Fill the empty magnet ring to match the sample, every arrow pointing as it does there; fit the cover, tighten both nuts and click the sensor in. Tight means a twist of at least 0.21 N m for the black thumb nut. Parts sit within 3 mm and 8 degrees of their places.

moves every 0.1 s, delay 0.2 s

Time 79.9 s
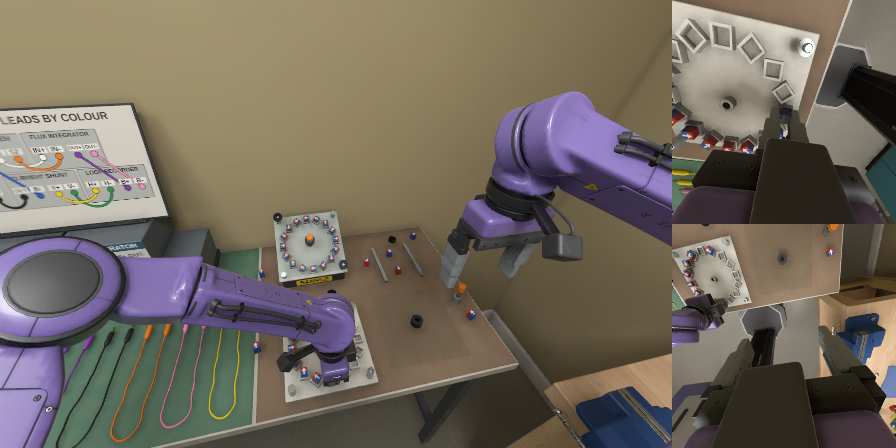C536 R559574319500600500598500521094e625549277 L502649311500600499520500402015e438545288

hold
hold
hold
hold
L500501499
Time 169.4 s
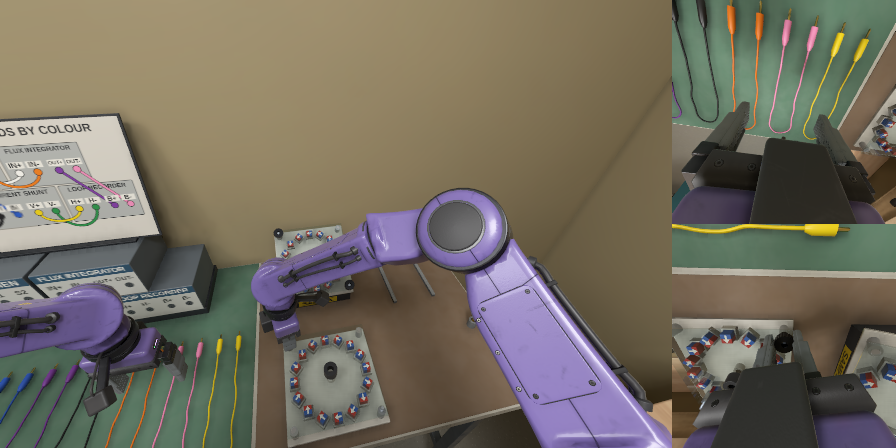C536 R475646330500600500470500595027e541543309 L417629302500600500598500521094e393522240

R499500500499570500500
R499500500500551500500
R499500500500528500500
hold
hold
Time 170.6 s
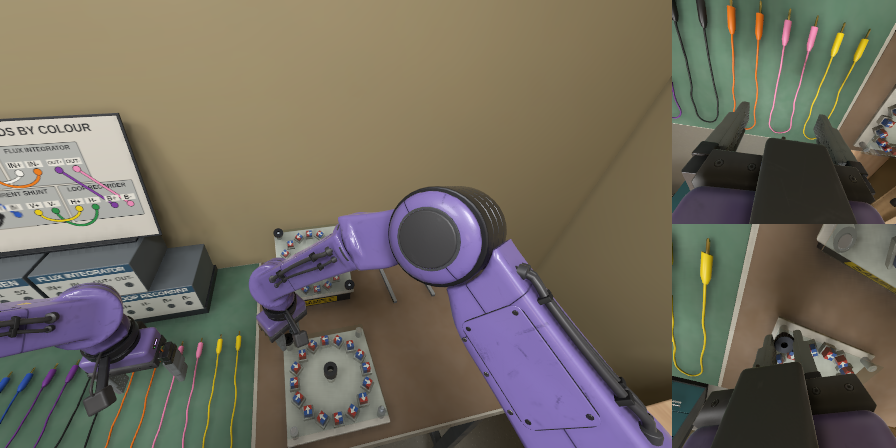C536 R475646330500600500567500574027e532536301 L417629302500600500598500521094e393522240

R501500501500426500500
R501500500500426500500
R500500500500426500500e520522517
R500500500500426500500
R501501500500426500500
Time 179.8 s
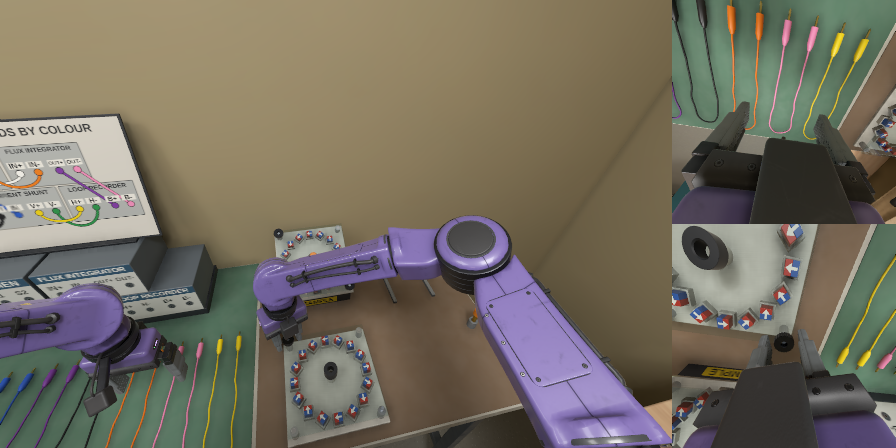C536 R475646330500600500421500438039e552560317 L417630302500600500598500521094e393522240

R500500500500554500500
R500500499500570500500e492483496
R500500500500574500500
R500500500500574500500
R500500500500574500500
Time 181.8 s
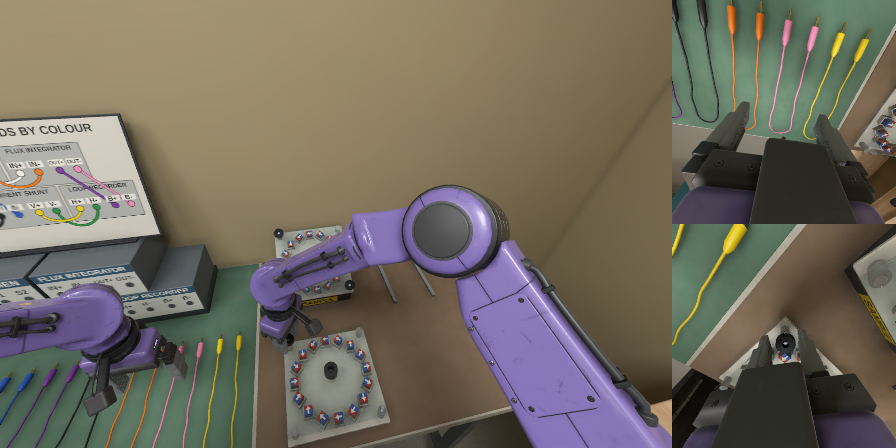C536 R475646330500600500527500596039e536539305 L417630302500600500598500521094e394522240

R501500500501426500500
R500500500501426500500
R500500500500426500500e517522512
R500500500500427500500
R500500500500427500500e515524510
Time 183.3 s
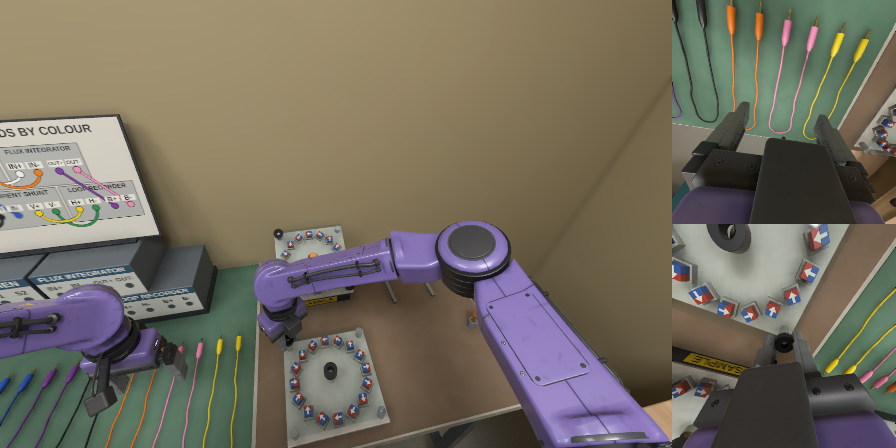C536 R475647330500600500424499435027e553563317 L417630302500600500598500521094e393522240

R500499500500574499500
R500499500500574499500e487479492
R500499500500574499500
R500499500500574499500
R500499500500574499500e483479489
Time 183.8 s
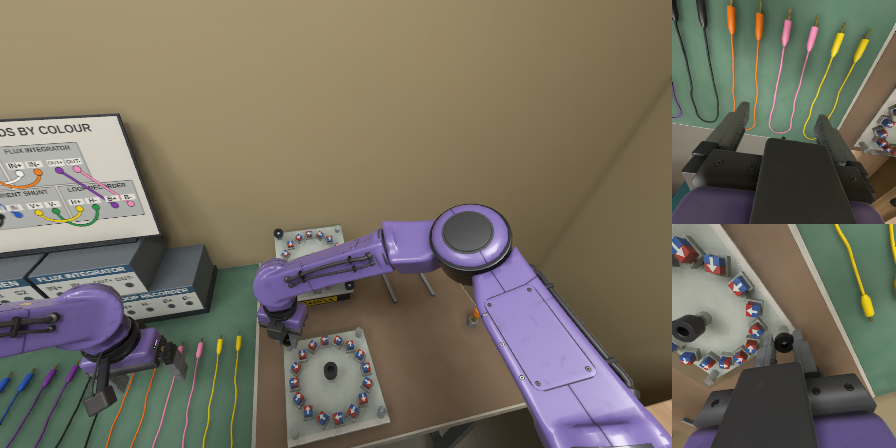C536 R475646330499600500405499531027e549554315 L417629302500600500598500521094e393522240

R500499500500574499500
R500499500500574500500
R500499500499574500500
R500499500499574500500
R500499500499574500500e480483483
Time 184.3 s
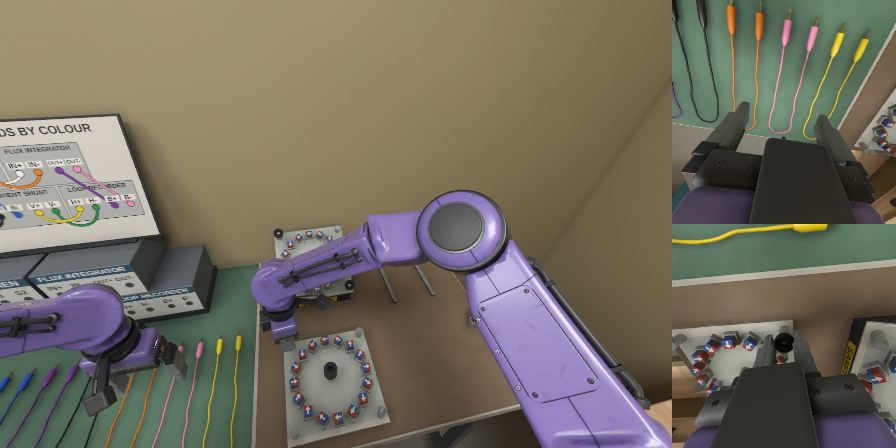C536 R475647330500600500480500598027e542545310 L417630302500600500598500521094e393522240

R500499500500570500500
R500499500500550500500
R500499500500528500500
hold
hold
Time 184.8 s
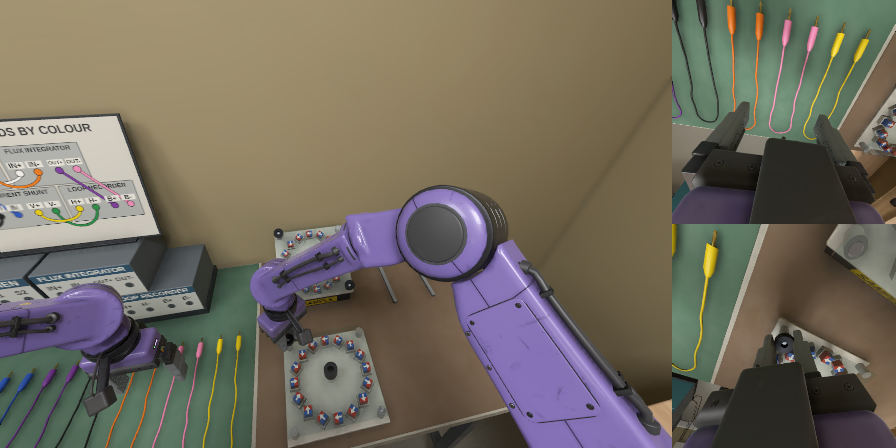C536 R475647330500600500566500575027e534538303 L417630302500600500598500521094e394522240

hold
R500499500500476500500
R500499500500453500512
R500499500500433500500e521516519
R500499500500427500500
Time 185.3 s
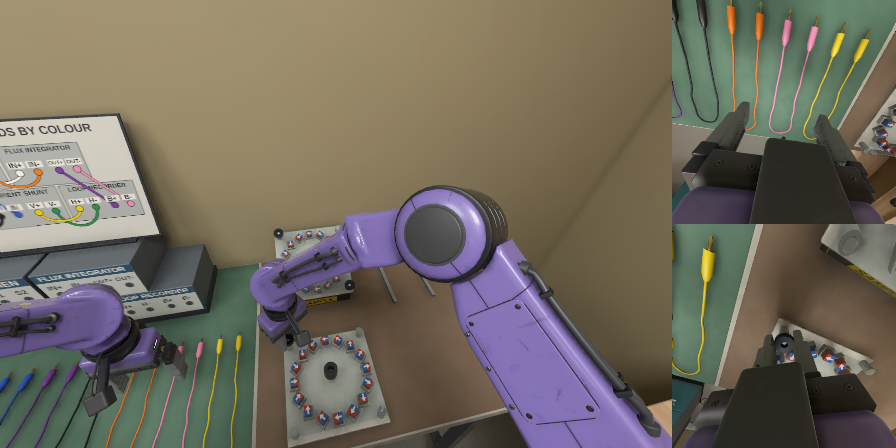C536 R475647330500600500562500579027e534537303 L417629302500600500598500521094e394522240

R501500500500426500500
R500501500500426500500e520522516
R500501500501426500500
R500500500501427500500
R501500500501427500500e517522512
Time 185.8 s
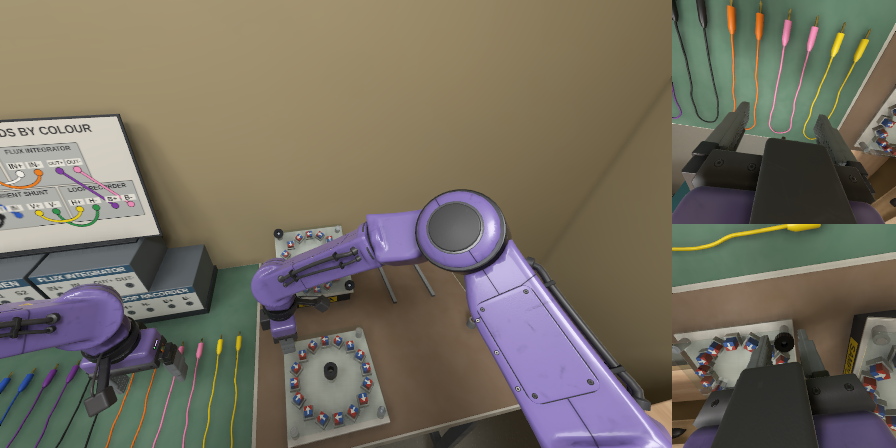C536 R475647330500600500465500594039e542545310 L417630302500600500598500521094e393522240

R501500499500427500500
R500501499500426500500
R500500500500426500500e513525509
R500500500500426500500
R500500500500427500500
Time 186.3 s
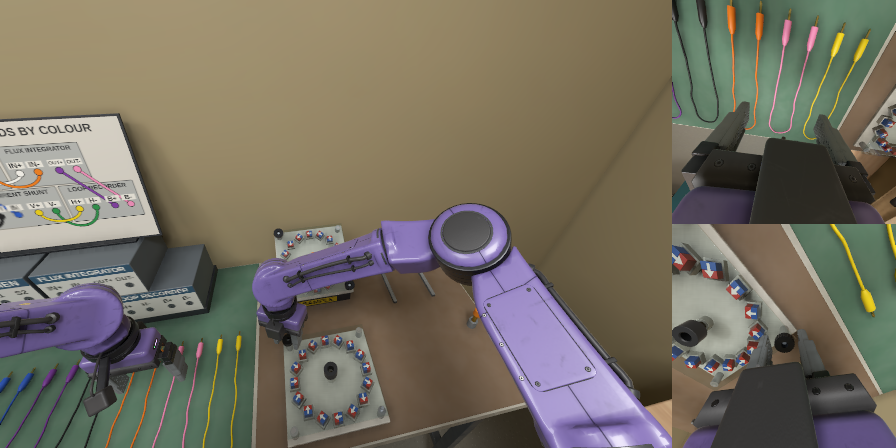C536 R475646330500600500401500517039e548553315 L417629302500600500598500521094e393522240

R500500500500427500500e510522505
R500500500500434501500
R500500500500473501500
R500500500500518500461e499495499
R500500500500554500500
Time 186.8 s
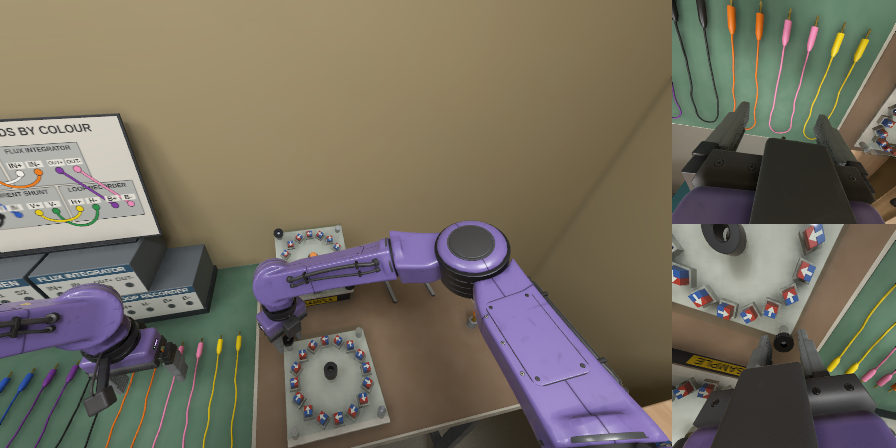C536 R475646330500600500433500426039e553563317 L417630302500600500598500521094e394522240

R500500500500569500500
R500500500500573500500e490480495
R500500500500574499500
R500500500500574499500
R500500500500574499500e486478491
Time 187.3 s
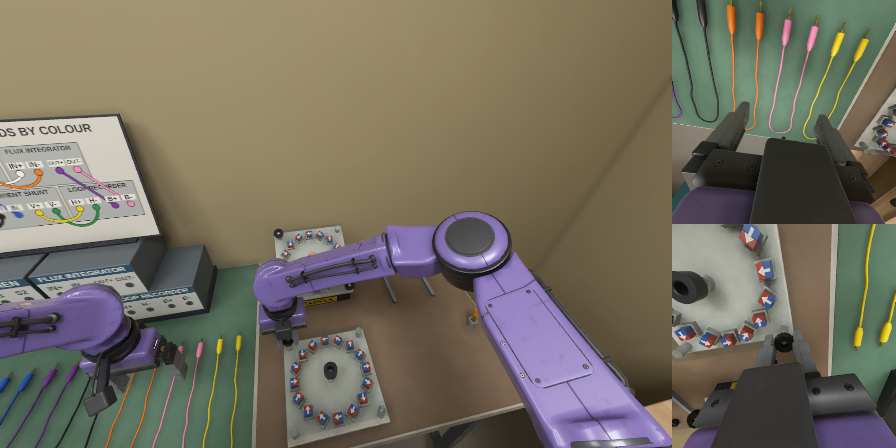C536 R475647330500600500401500490026e551558316 L417630302500600500598500521094e394522241

R500500500500574499500
R500500500500574500500
R500500500500574500500
R500500500500574500500e482479486
R500500500500574499500
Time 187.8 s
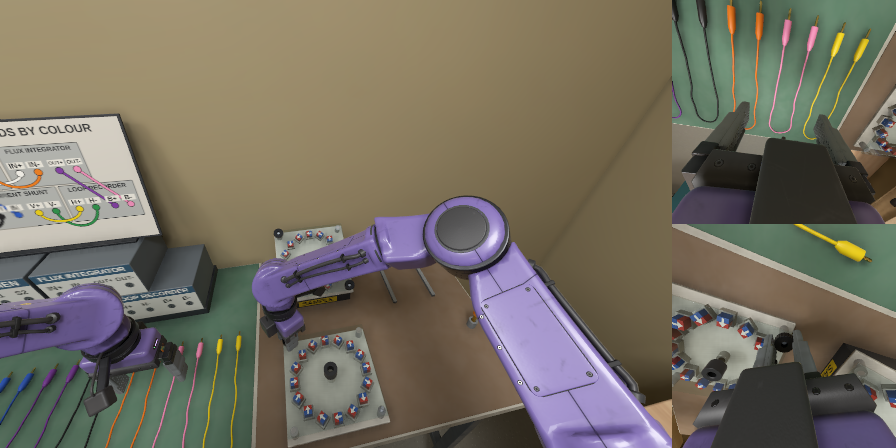C536 R475647330500600500441500581026e545549313 L417630302500600500598500521094e393522240

R500500500499574499500
R500500500499574500500
R500500500500566500500e481485484
R500500500500527500500
R500500500500482500513
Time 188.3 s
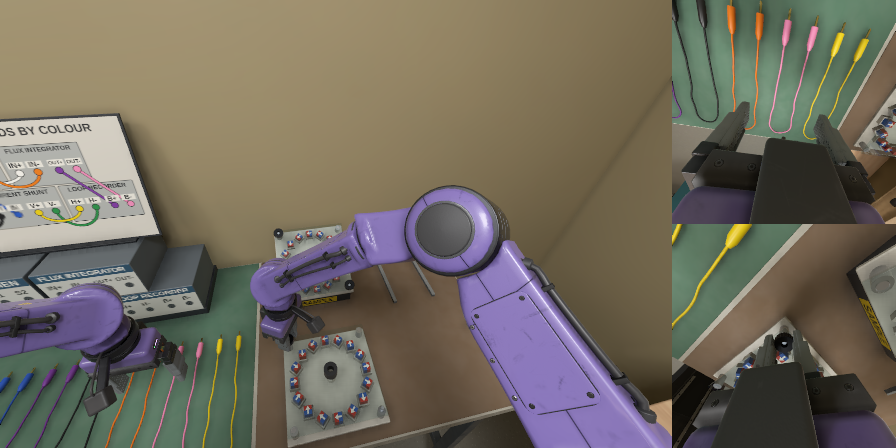C536 R475647330500600500541500591026e537540306 L417629302500600500598500521094e394522240

R500500500500446500500
R500500500500431500500e520518517
R500499500500426500500
R500499500500426500500
R500500501501426500500e519522515
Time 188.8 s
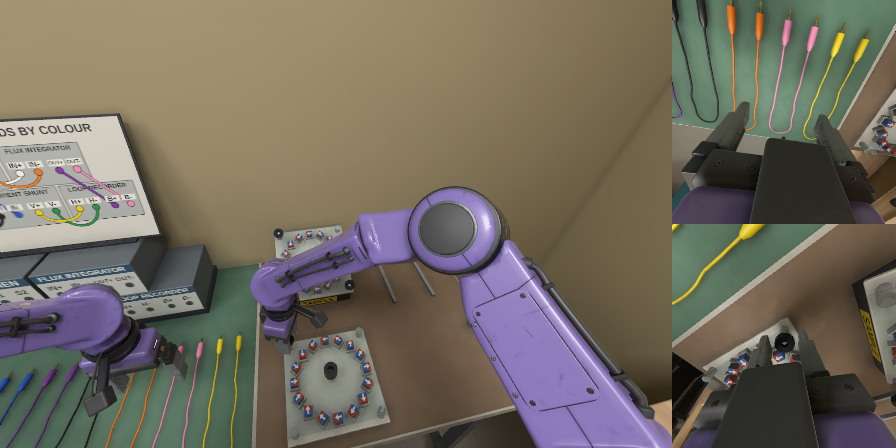C536 R475647330500600500507500600039e539542307 L417630302500600500598500521094e393522240

R500500500501426500500
R501500500501426500500
R501500500500426500500e516522510
R500500500500427500500
R500501500500427500500e514526509
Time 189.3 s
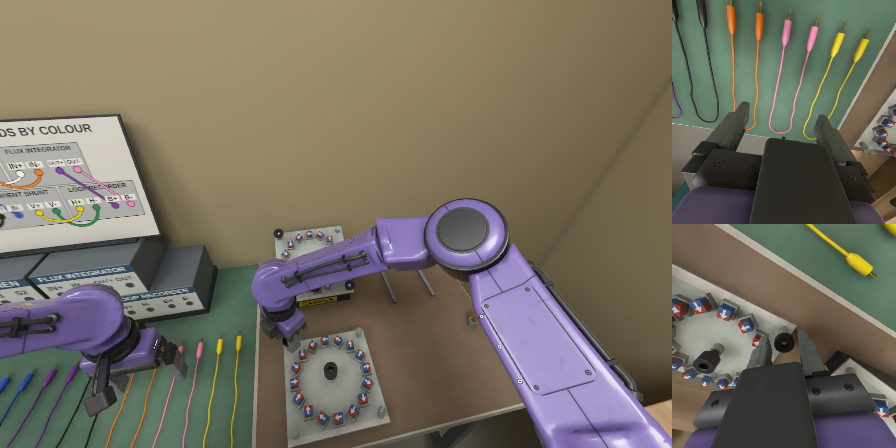C536 R475647330500600500423500564039e546550313 L417630302500600500598500521094e394522240

R500500500500427501500
R500501500500426501500
R500500500500426500500e510522505
R500500500500434500500
R500500500500473500500
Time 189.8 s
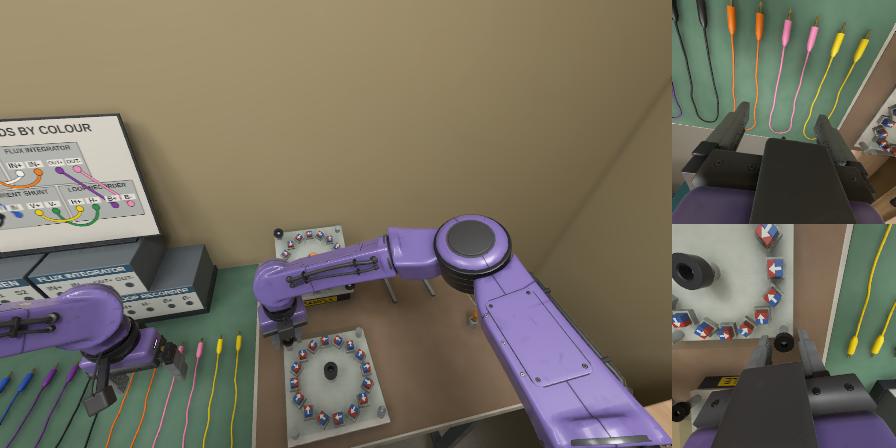C536 R475646330500600500406500466039e552560317 L417630302500600500598500521094e394522240

R500500500500518500461e499495499
R500500500500554500500
R500500499500570500500
R500500499500574500500e490480495
R500500499500574500500
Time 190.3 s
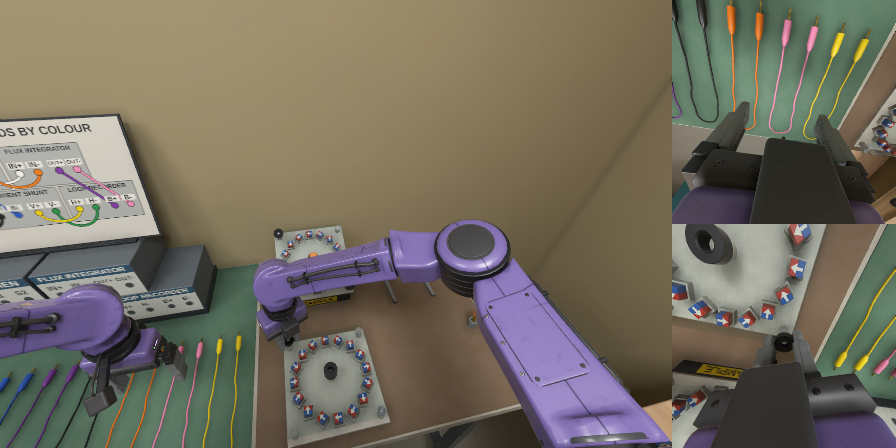C536 R475647330500600500413500450027e552562317 L417630302500600500598500521094e393522240

R500500499500574500500
R500500499500574500500
R500500499500574500500e486477490
R500500500500574500500
R500500500500574500500
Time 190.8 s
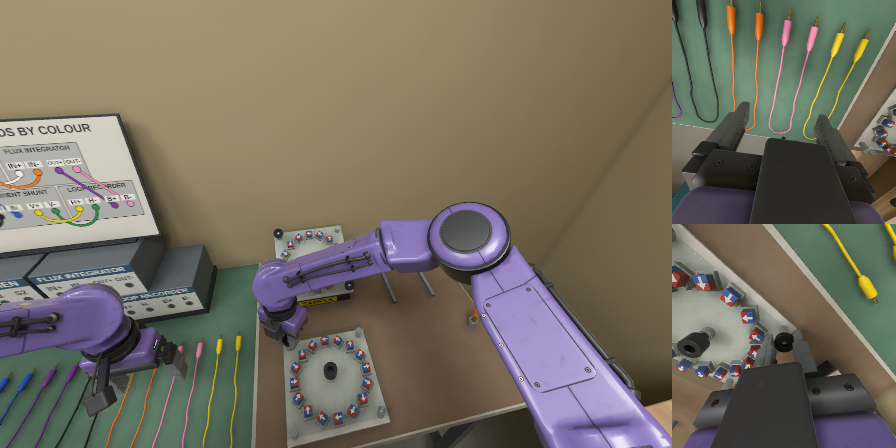C536 R475647330500600500414500550027e548553314 L417630302500600500598500521094e393522240

R500500500500574500500e482480487
R499500500499574500500
R499500500499573499500
R499500500499573500500
R499499500500570500500e480484483
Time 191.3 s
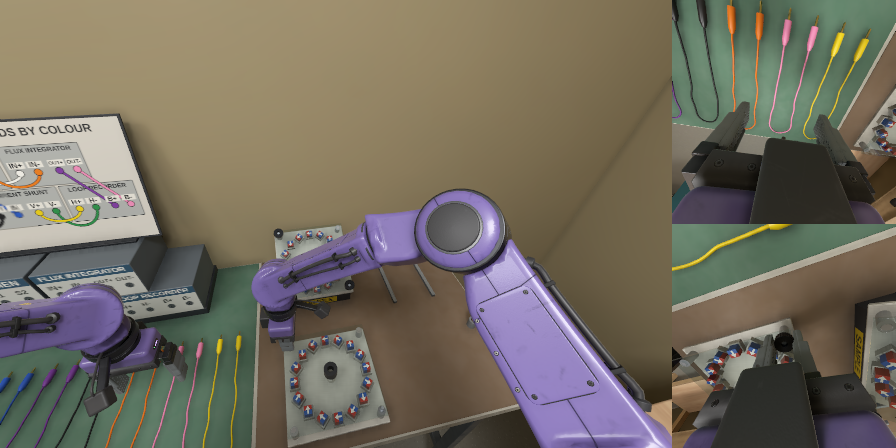C536 R475647330500600500501500600027e541544310 L417630302500600500598500521094e393522240

R499499500500551500500
hold
hold
R499499500500502500500
hold
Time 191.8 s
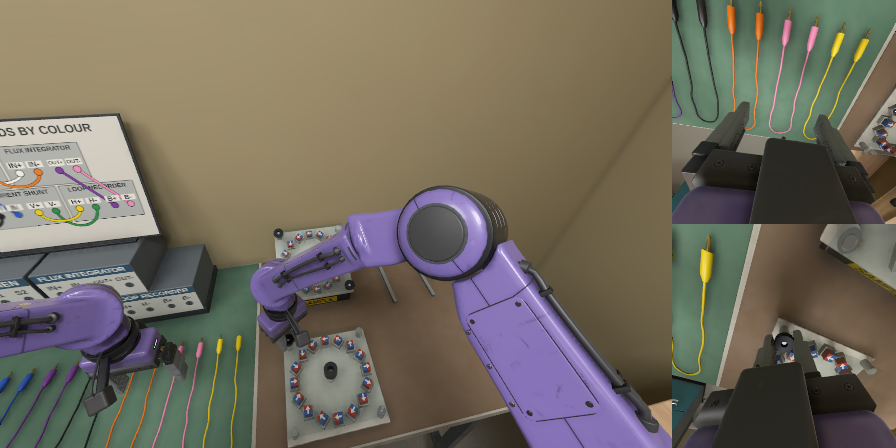C536 R475647330500600500568500573027e535538304 L417629302500600500598500521094e394522240

hold
hold
R499499500500476500500
R499499500500453500513
R499499500501433500500
R500500500501427500500
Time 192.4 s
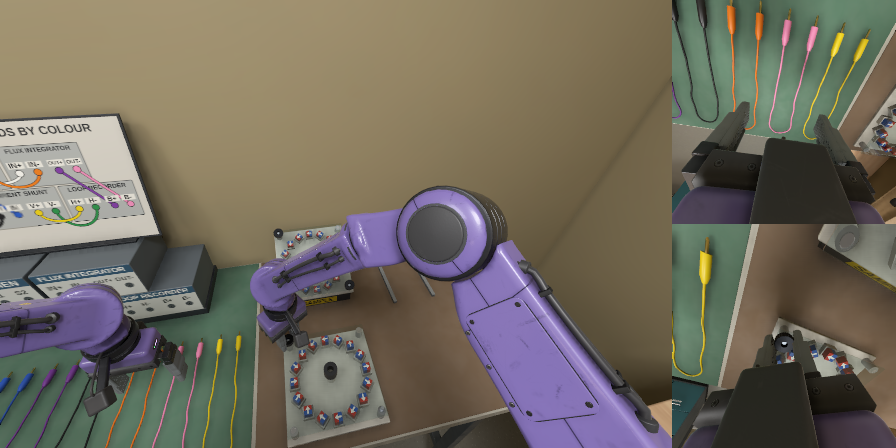C536 R475647330500600500567500574027e535539304 L417629302500600500598500521094e393522240

R501501500501425500500e521521518
R501500500500426500500
R500500501500426500500
R500500501500426500500e518523513
R500500500500426500500
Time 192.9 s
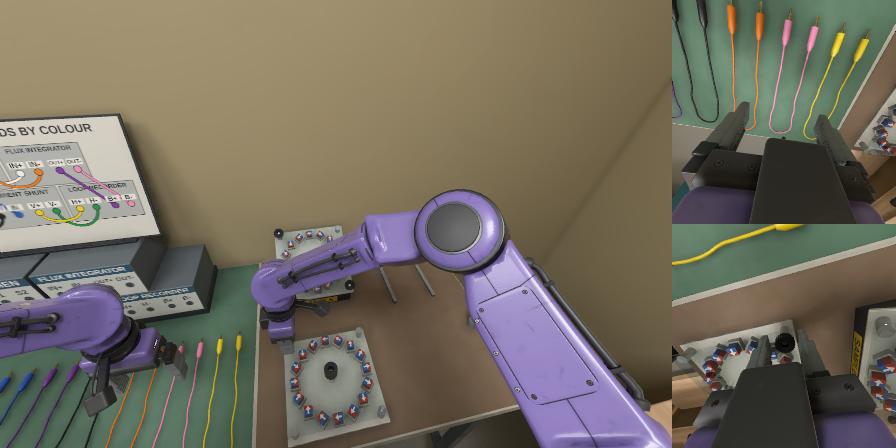C536 R475647330500600500475500597040e542546311 L417630302500600500598500521094e394522240

R500500500500426500500
R501500500500427500500e514523509
R500500500500427500500
R501500500500427501500
R500500500500426501500e511523506
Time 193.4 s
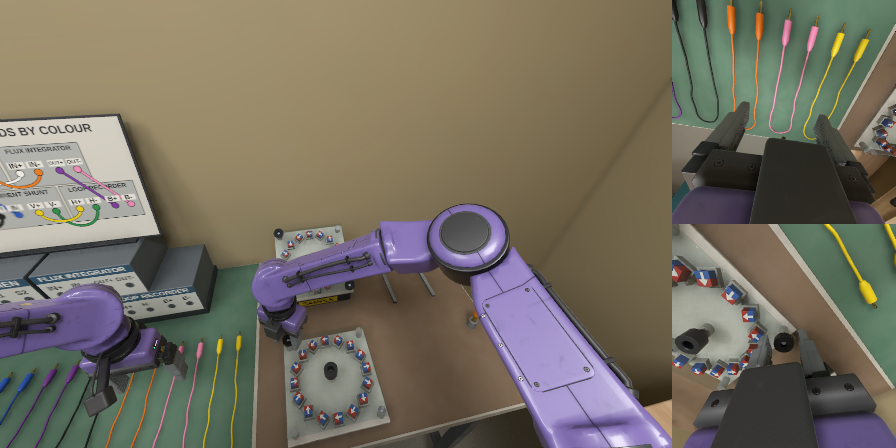C536 R475647330500600500404500527040e549555315 L417630302500600500598500521094e394522240

R501500500500426501500
R500501499500430500460
R500500500500450500500e506514502
R500501500500472500500
hold
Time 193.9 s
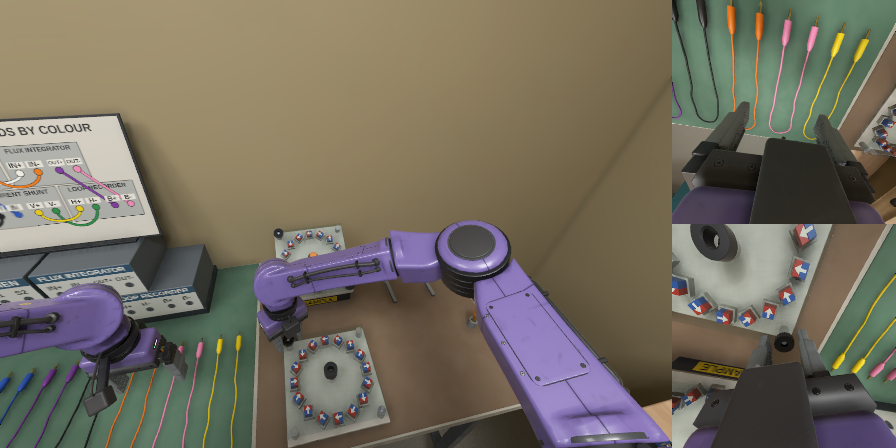C536 R475647330500600500428500431035e553563317 L417629302500600500598500521094e394522240

hold
hold
hold
R500501500500524500500
R500501500500547500500e497487498
R500501500500567500500
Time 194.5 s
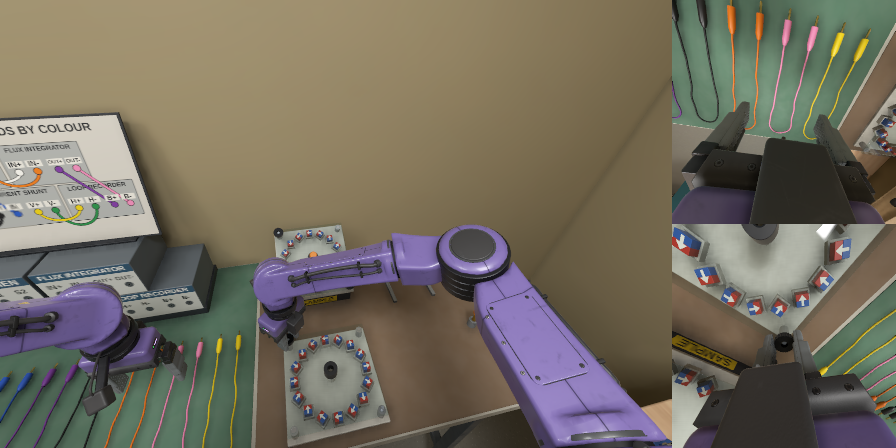C536 R475646330500600500447500415027e554565318 L417629302500600500598500521094e394522240

R500500500500572500500e492480496
R500500500500573500500
R500500500500574500500e490479494
R500500500500574500500
R500500500500574500500e487479492
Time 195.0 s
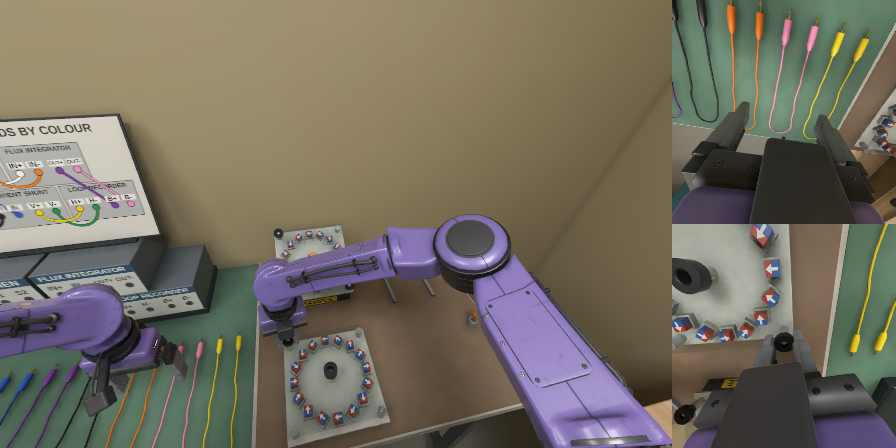C536 R475647330500600500402500480027e551559317 L417630302500600500598500521094e393522240

R500500500500574500500
R500500500500574499500e484480490
R500500500500574499500
R500500500500572500500
R500500500500488500500
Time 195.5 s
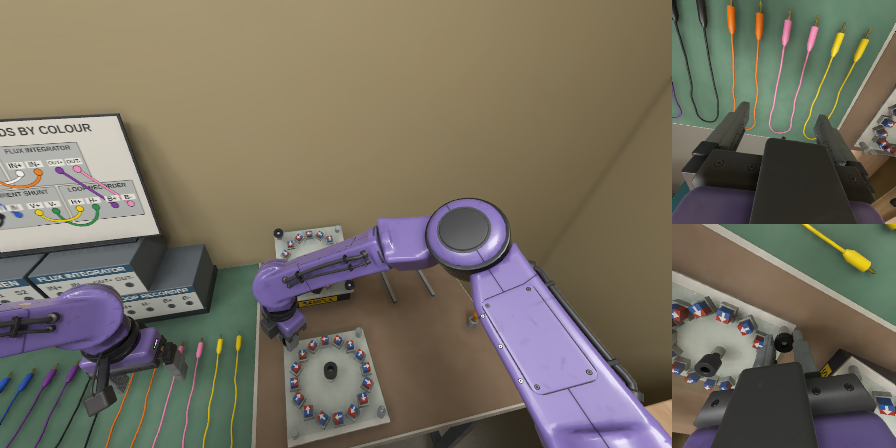C536 R475647330499600500433499574027e546549313 L417630302500600500598500521094e394522240

hold
hold
hold
hold
R501500500500509500500
